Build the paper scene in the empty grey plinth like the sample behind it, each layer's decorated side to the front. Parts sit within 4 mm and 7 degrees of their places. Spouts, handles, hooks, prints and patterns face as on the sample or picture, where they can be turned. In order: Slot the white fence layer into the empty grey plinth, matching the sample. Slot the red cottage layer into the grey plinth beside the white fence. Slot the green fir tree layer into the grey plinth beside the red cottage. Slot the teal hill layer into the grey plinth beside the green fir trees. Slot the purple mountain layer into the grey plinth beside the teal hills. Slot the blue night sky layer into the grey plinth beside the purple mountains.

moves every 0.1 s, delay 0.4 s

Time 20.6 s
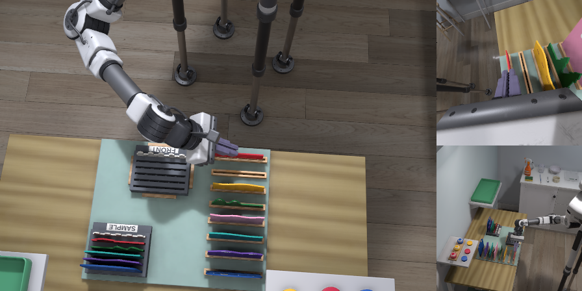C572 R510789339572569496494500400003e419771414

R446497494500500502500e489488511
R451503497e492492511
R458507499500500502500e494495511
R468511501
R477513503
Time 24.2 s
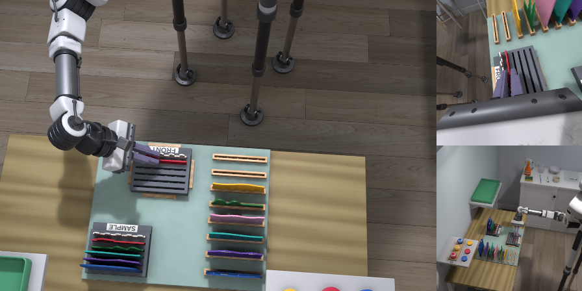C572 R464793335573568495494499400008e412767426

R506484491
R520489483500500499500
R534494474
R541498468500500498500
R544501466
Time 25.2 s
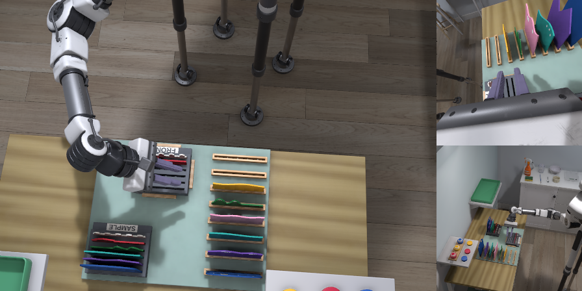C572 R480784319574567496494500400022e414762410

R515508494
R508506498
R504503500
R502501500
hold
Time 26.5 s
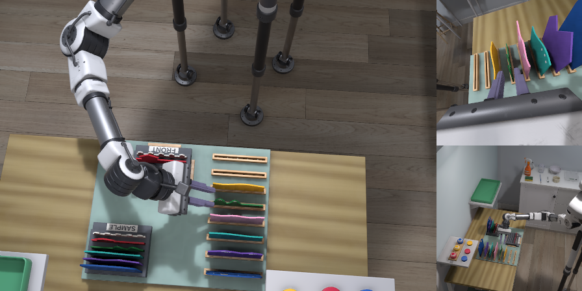C572 R497788310575566495494500400022e422763396

R507507499
R513512499
R516515499500500500490
R515513499
R510508499
R504504500
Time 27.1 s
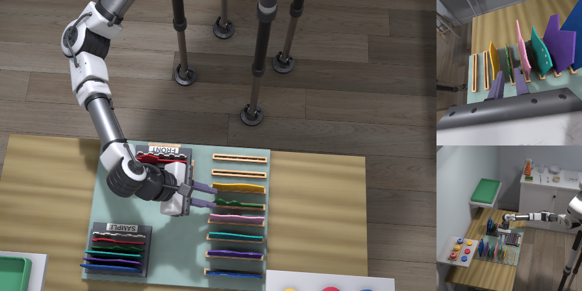C572 R499790309575566495494500400022e423763396

R501502500
hold
R500500500500500500488
hold
hold
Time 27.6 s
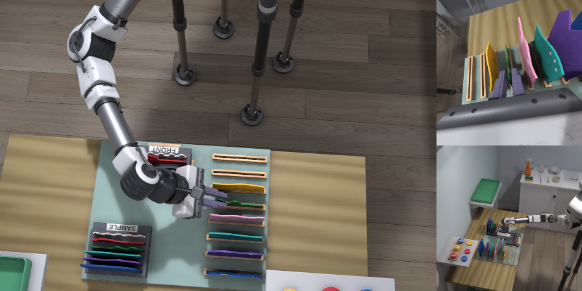C572 R504795309575566495494500400012e426766395

hold
R500495500
R500490500
R500488499500503500500
R500489499500506500500
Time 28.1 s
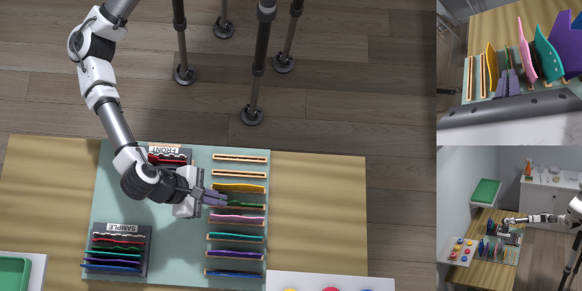C572 R504795309575566495494500400003e426766395

R498490500500511501500
R497489502500516502500
R496487504501519504500
R495486506501519505500
R493486507502519506500
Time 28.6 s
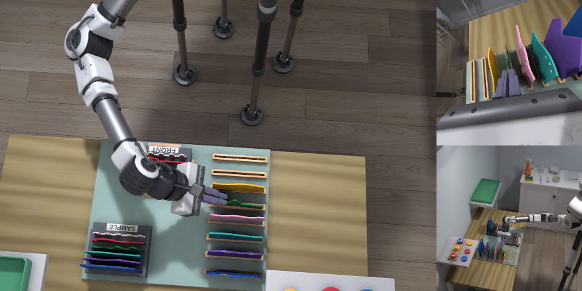C572 R504790309574566491488500401003e424765395

R493487509503519506500
R493488509504518507500e492492504
R493489510505518507500
R492490510506518507500
R492491510507518507500
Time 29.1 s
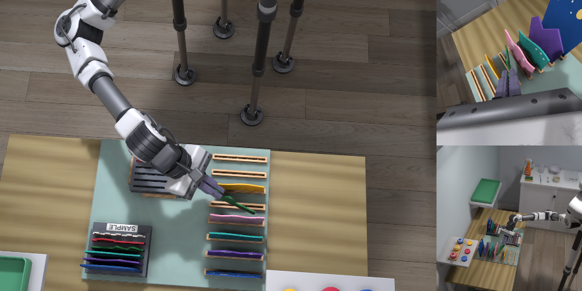C572 R501784312562572469456500410003e418763403

R492491510507517507500
R492492510508517507500
R492493509508517506500
R493494509508518505500
R493495508508518505500
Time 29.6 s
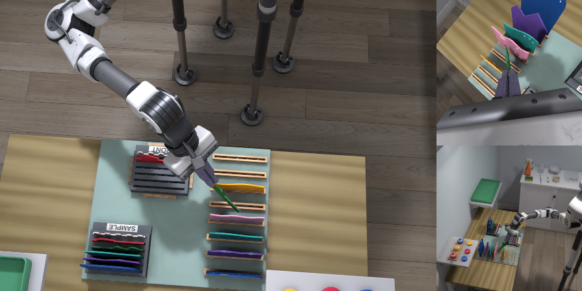C572 R498778317540583460430500429003e414758403

R493496508508518504500
R492497508508518503500
R492497508508518503500
R493497506507518502500
R494498505506519501500e502490490
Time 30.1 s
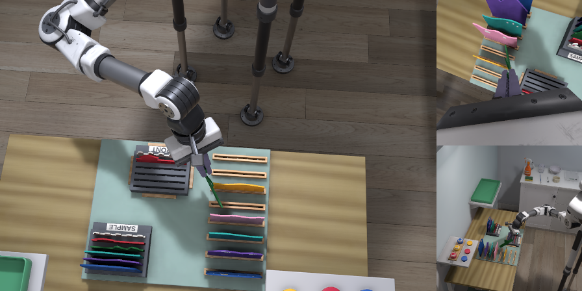C572 R493775322519591463411500455003e414751396

R493499505505519501500e496478492
R493500505504520501500e493471493
R493500503502520500500e495479496
R494501503501520500500e496484497
R493501502499520500500e496483498
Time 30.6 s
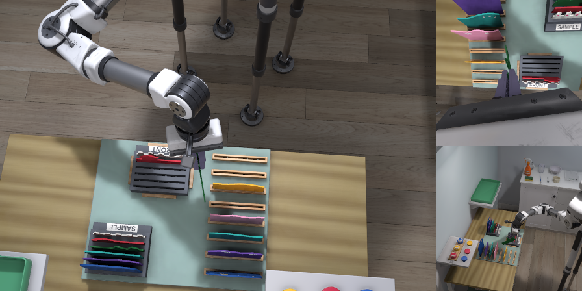C572 R490774325504596471401501487003e416746391

R493501501497519501500e498489498
R493501501496519501500e498492499
R493502501495519501500e499484497
R492503500495519502500e501484495
R493502499494519503500e502483493
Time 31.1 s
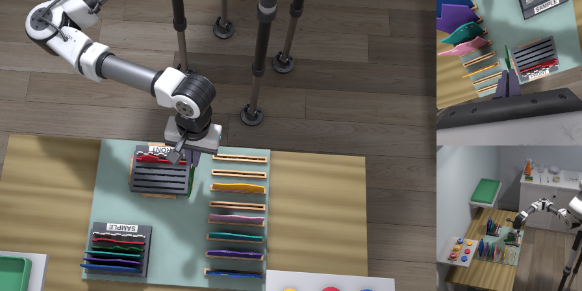C572 R486774327493596473403500523003e414735388

R493503500493518504500e504479491
R492503500493518505500e506475489
R493503501493518506500e507470487
R493503501494518506500e511466484
R493503501494517507500e515464483
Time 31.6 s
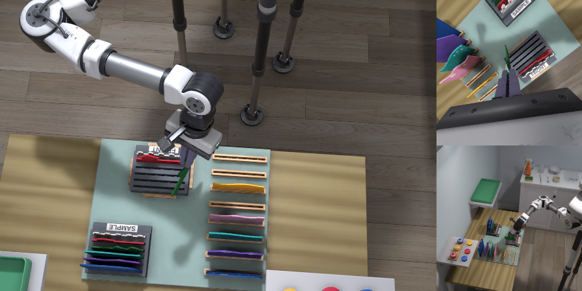C572 R482775327480593468416500555003e413728387

R493503501494518507500e520465481
R493504501495518507500e523467481
R493504501496518507500e526470481
R494505502497518507500e525481482
R494504503497518507500e525487483
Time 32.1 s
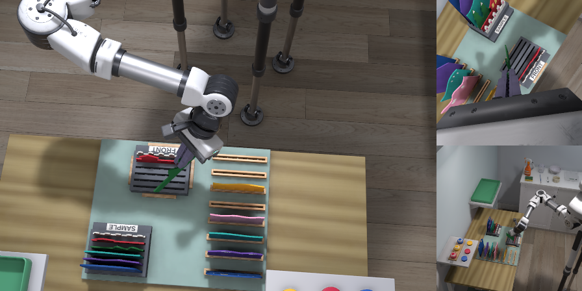C572 R478777327459585467437500578003e418712380

R494506503498519507500e525490484
R495506503498519506500e526490485
R496507504499519505500e522496487
R497507504500519504500e518499489
R498507504500518502500e517498491
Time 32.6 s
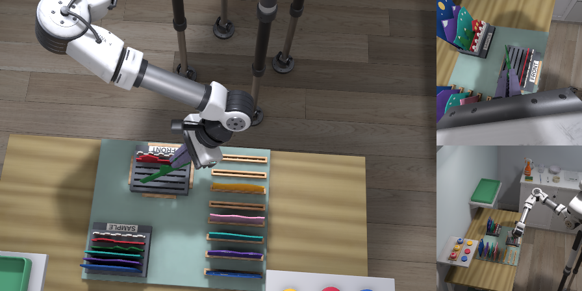C572 R474779328439576478466500594003e431700370

R499506502500515501500
R499506502500509500500
R500506501500504500500
hold
R500501500500501500500
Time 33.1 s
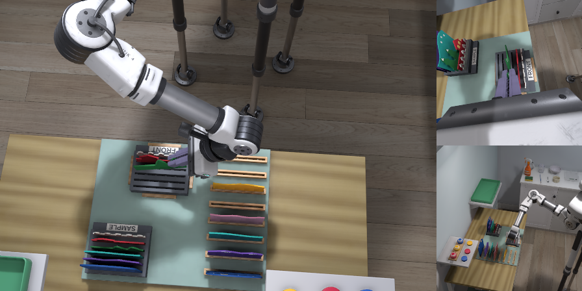C572 R472783330429571500500500600003e442697364

hold
hold
R499501500
R498503500500500501500
R497505501
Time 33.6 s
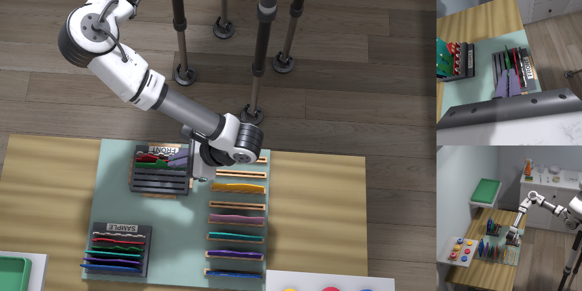C572 R472784330430571504506500600003e443699363

R499505501
R500505500
R500504500
R500504500
R500505500500501500500
R500505500500501501500
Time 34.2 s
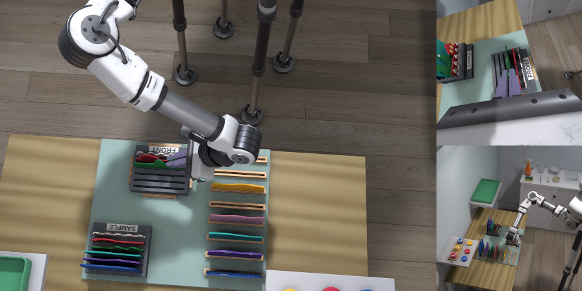C572 R471786330429570505506500600003e443700362

R500505500500500502500
R501505500500500503500
R501506500501500503500
R501506499501500502500
R501505500500500502500
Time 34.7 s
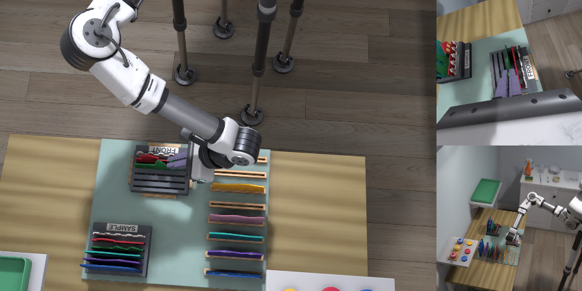C572 R471788330429570505507500600003e443702362

R501504500500500502510
R501503500500500502506
hold
hold
hold
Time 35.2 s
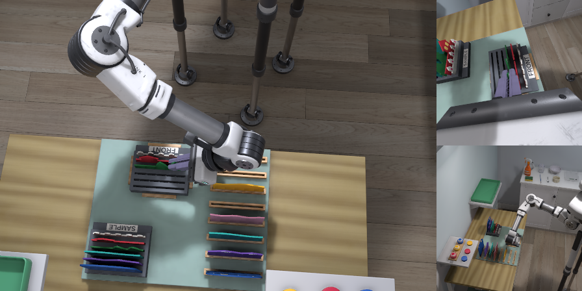C572 R472791330426567506507499600003e446704360

hold
hold
hold
hold
hold
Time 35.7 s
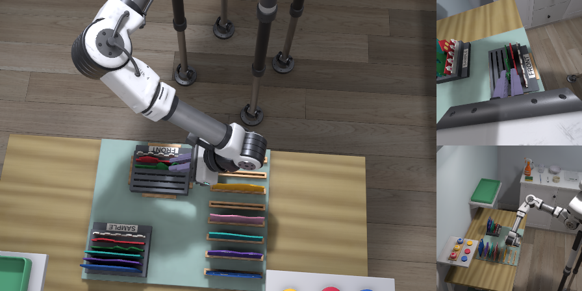C572 R472792330424565506507500600008e448705359

hold
hold
R502496500500500500514
R505490500
R508485499500499500500e508484499
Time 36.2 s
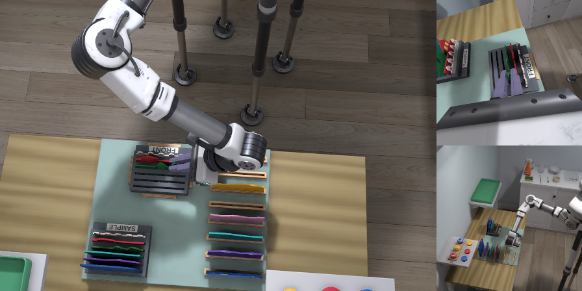C572 R472792330424565506507500600008e448705359

R509483499500497500500e512476499
R508487498500493500500e510478500
R505492497500488499500
R504495494500483498500
R505495493500481497500e490493506
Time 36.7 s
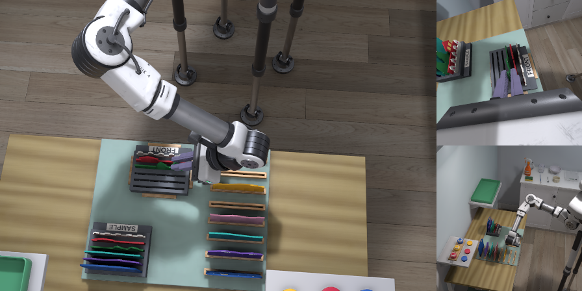C572 R474788330425565505507500600012e449702359

R506495492501481496500e487494507
R505497492502481495500
R505498490502480494500
R505498490502481494500e481495511
R504499490503481494500e479498512
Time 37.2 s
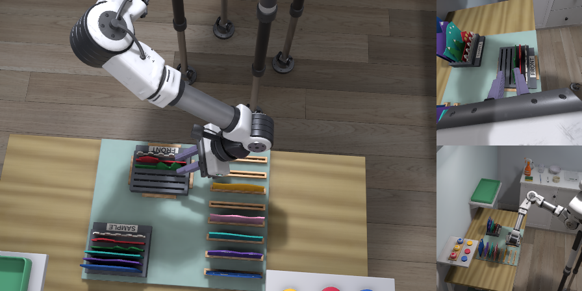C572 R477784328426567490487500599022e450694361

R504500490504481494500e475505513
R503499489504481493500e472509515
R503500490504482493500e473506516
R502500489505482494500
R503501490506481495500
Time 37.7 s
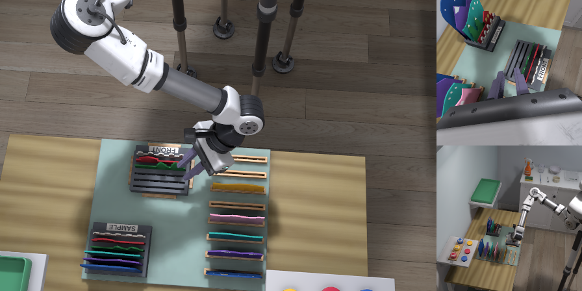C572 R480783323442575468451499587022e441691366

R503500489506481495500
R503500490505482495500
R502500489505481496500
R502500489505481497500
R502499489505481497500
